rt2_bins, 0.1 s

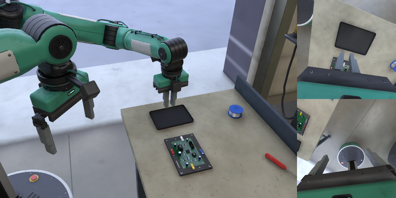R 578 -2 1124, 0 0 -100, 0 -100 0, 110. L 617 412 924, -2 0 -100, 59 81 -1, 16. Camera 936 -293 1532, -40 69 -61, 87 49 -1

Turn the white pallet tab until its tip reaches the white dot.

0 128 128 128 128 128 128 0 141 119 123 127 127 122 219
